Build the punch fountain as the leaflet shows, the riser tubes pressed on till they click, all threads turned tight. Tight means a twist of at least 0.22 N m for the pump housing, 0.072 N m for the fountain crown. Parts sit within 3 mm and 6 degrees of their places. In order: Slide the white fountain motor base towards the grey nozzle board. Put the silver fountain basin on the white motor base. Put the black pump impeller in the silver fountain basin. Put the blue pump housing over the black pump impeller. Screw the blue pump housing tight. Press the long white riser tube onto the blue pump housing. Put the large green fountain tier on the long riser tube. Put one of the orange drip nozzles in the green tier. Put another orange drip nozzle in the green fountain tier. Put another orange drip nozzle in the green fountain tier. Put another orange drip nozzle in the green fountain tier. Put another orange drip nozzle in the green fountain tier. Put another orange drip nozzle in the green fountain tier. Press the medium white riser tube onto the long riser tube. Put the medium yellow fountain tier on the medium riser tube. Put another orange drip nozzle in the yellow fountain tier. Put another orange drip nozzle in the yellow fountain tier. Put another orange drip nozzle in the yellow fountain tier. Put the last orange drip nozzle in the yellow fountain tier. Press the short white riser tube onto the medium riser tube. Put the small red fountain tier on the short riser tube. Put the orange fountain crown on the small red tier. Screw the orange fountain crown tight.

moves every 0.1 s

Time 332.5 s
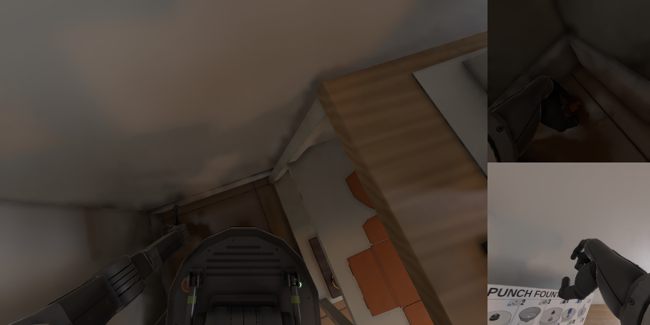C574 R603468302500587550500450587026t516519606i516576607m506544574r490541566l479539560e623513256 L426745242517598513597481514023t515480624i515427625m506457574r490460566l479461560e433620216 E500546

L500501500t500496500i500504500
L500501500m500500501r500500501
L500501500t500496500i500504500
hold
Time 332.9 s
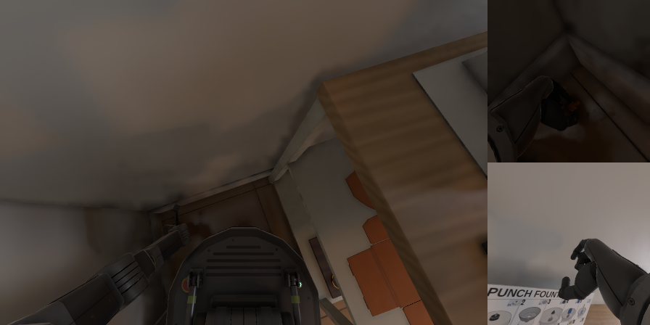C574 R603468302500587550500450587026t516519606i516576607m506544574r490541566l479539560e623513256 L426746243517598513597481514018t516476624i515431625m506457574r490460566l478461559e435620218 E500546

L500501499t500493499i500507499m500500498r500499498l501500499
L500501500t499500500i499500500m500500501r499500500l501500500
Lt500496499i500504499m500500499r500500499
L499500500t500502500i500498500m500500501r500500501l500500501
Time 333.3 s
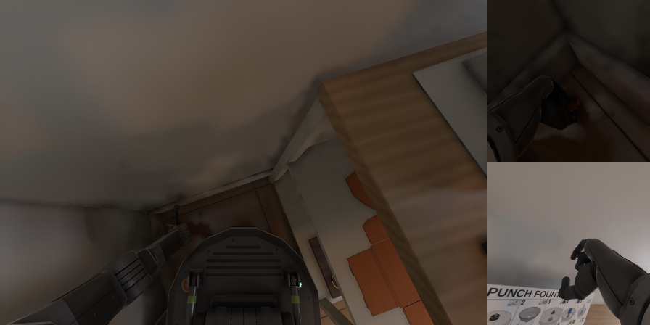C574 R603468302500587550500450587026t516519606i516576607m506544574r490541566l479539560e623513256 L426746243517598513597481514013t515473624i515434625m506457574r490460566l479461559e436620219 E500546

hold
L500501500
L500501500501500499500
L500500500501500498500
